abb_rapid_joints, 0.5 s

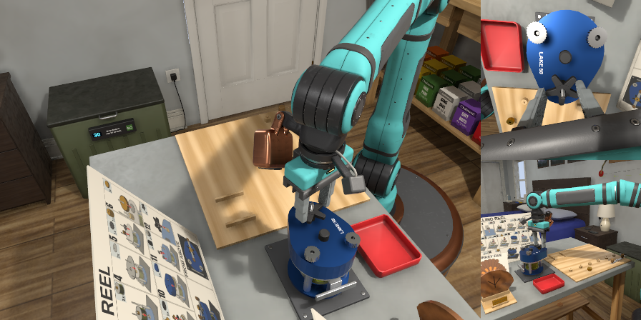R joints -37 -4 100 0 84 110, 502 332 1004, 0 0 -100, 96 30 0, 47. Camera 750 708 1510, -22 -71 -66, -94 34 -4
MoveAbsJ [-37.1,-4.4,99.8,-0.2,84.3,109.9], vmax, fine, tool0;
g_MoveTo 46.7;

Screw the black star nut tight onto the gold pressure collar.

MoveAbsJ [-37.3,-4.1,99.4,-0.2,84.7,165.3], vmax, fine, tool0;
g_MoveTo 37.7;
